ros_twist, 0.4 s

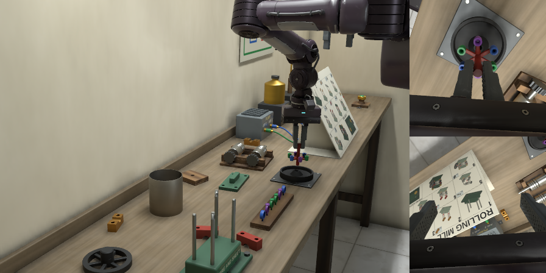R 453 -148 399, 0 0 -100, 0 100 0, 110. L 388 93 112, 0 0 -100, 63 77 0, 11. Base. Camera -541 1198 554, 75 -59 -28, -62 -79 1

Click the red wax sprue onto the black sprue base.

right_twist: {linear: {x: 0.000, y: 0.000, z: 0.000}, angular: {x: 0.00, y: 0.00, z: 0.00}}
right_gripper: {position: 0.110}
left_twist: {linear: {x: 0.001, y: 0.000, z: -0.039}, angular: {x: 0.00, y: 0.00, z: 0.00}}
left_gripper: {position: 0.000}
cmd_vel: {linear: {x: 0.000, y: 0.000}, angular: {z: 0.000}}
